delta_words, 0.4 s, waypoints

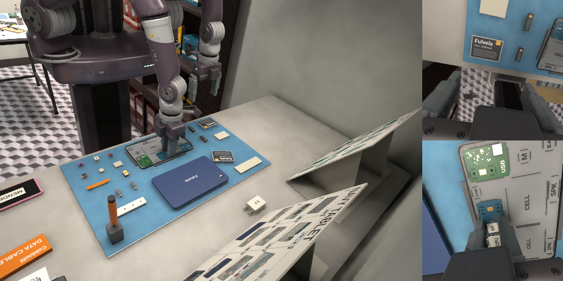R -62 550 647, 0 100 0, -65 0 76, 23. L 33 439 853, 0 100 0, -76 0 -65, 94. Base. Camera 578, 9 60 79, 99 -14 0

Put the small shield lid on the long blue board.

R right 1 tipaway 0 open 7 L down 1 tipaway 0 close 1 B500500500
